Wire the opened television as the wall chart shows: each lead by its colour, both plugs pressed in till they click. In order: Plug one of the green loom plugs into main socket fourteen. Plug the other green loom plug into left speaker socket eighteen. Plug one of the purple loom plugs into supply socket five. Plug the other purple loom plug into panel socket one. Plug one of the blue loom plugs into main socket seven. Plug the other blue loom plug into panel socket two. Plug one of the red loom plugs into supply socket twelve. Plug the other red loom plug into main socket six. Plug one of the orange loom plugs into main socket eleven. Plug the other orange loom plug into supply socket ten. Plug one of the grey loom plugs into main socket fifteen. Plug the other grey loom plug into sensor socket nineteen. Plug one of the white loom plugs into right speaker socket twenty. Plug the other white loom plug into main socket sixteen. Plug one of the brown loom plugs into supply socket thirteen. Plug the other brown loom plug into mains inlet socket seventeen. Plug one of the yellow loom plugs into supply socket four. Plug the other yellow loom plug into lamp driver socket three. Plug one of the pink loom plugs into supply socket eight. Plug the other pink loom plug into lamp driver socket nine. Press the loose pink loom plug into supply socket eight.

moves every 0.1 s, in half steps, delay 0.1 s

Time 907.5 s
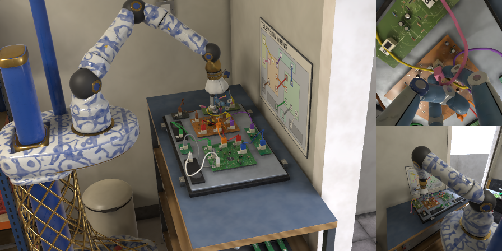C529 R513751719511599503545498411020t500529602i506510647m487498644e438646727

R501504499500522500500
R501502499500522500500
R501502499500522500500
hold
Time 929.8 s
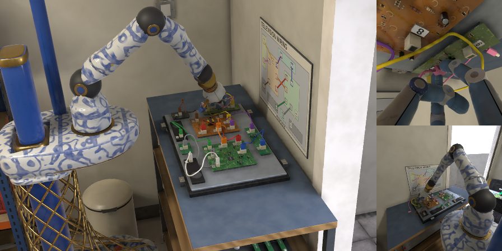C529 R515751731527581551459462583019t500528602i512503649m489502648e458637666

hold
hold
hold
hold
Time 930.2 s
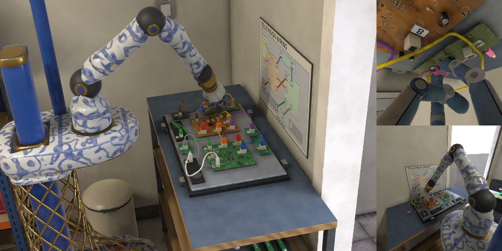C529 R515751731527581551459462583019t500528602i512503649m489502648e458637666

R499498499502506504500
R500496497505512510500
R500494497509518517500
R498492496512528525500
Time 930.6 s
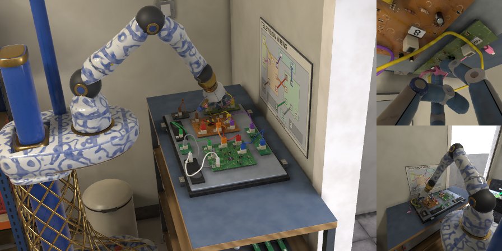C529 R515751731526581552469456584019t500528602i512503648m489502648e457637667

R498490496517536532500
R498488496519540536500
R498488493519542539500
R497488494517544540500
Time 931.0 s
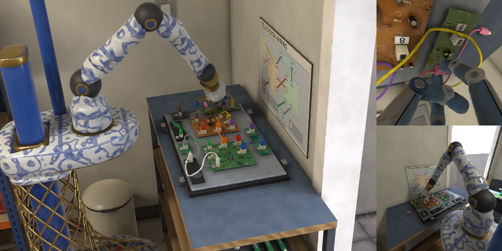C529 R514749730521580556502443582019t500528602i512502648m489502648e456635670

R497488494517542540500
R498490493516540539500
R498490493515542540500
R498488493513542542500
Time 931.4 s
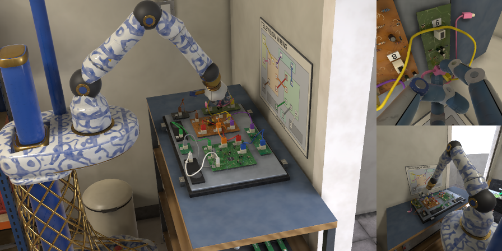C529 R513746729515579560546441566019t500528602i512502648m489502648e455634673

R498488493513542542500
R498488493513540545500
R495490493513540545500
R497494492512540543500
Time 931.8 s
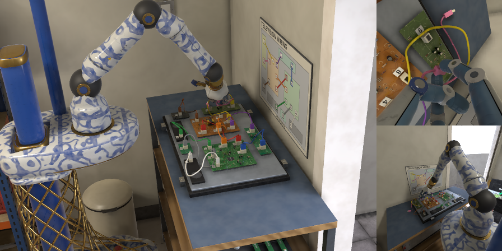C529 R513744727509577564581457541019t500528602i512502648m489502648e455634675

R495496490509540543500
R494498489509540546500
R494500486509540546500
R494500486508538545500
